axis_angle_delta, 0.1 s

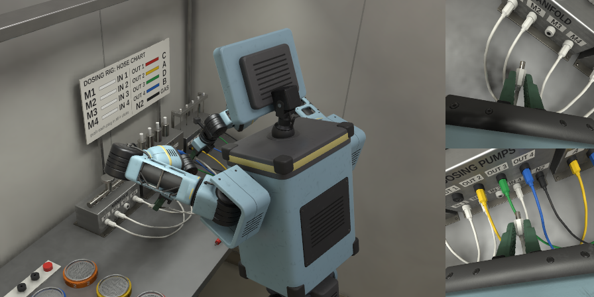R 557 -96 151, 51 7 -86, 15 -99 1, 15. L 441 189 103, 39 32 -86, 64 -76 0, 15. Base. Camera -717 1053 1218, 60 -62 -51, -70 -71 4

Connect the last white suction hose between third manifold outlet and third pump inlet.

right position: 1.4 2.7 -0.4; rotation: 0.00 0.00 1.00 6.0; gripper: 0.0
left position: 2.8 0.8 -0.4; rotation: 0.00 0.00 -1.00 9.0; gripper: 0.0
base: 0.0 0.0 0.0
